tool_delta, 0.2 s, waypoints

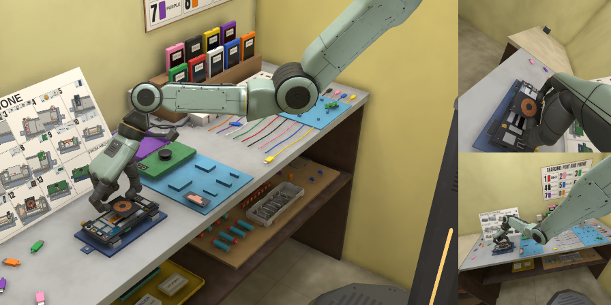R -254 820 1093, -1 100 -1, -67 -1 -74, 30, tips 22 23 130, 22 89 131, 8 54 76, -13 51 68. Camera 874, 1 52 85, 100 -1 0

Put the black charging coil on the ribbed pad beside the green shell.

R498485500500500500485t500507498i501494498m500500500r500500500
